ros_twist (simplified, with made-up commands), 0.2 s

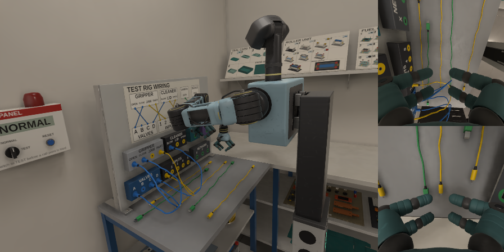R 453 -308 92, 1 0 -100, 100 7 1, 24, tips 19 -20 109, 19 20 109, -19 20 109, -19 -20 109. L 435 -43 261, 0 0 -100, -100 -6 0, 24, tips 18 20 109, 19 -20 109, -19 -20 109, -19 20 109. Base. Camera -190 874 602, 60 -76 -23, -79 -60 -8

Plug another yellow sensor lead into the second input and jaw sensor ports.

right_twist: {linear: {x: 0.001, y: 0.009, z: -0.030}, angular: {x: 0.00, y: 0.00, z: 0.00}}
right_gripper: {position: 0.024}
right_thumb: {thumb_x: 0.000, thumb_y: 0.000, thumb_z: 0.000}
right_index: {index_x: 0.000, index_y: 0.000, index_z: 0.000}
right_middle: {middle_x: 0.000, middle_y: 0.000, middle_z: 0.000}
right_ring: {ring_x: 0.000, ring_y: 0.000, ring_z: 0.000}
left_twist: {linear: {x: 0.000, y: 0.000, z: 0.000}, angular: {x: 0.00, y: 0.00, z: 0.00}}
left_gripper: {position: 0.024}
left_thumb: {thumb_x: 0.000, thumb_y: 0.000, thumb_z: 0.000}
left_index: {index_x: 0.000, index_y: 0.000, index_z: 0.000}
left_middle: {middle_x: 0.000, middle_y: 0.000, middle_z: 0.000}
left_ring: {ring_x: 0.000, ring_y: 0.000, ring_z: 0.000}
cmd_vel: {linear: {x: 0.000, y: 0.000}, angular: {z: 0.00}}
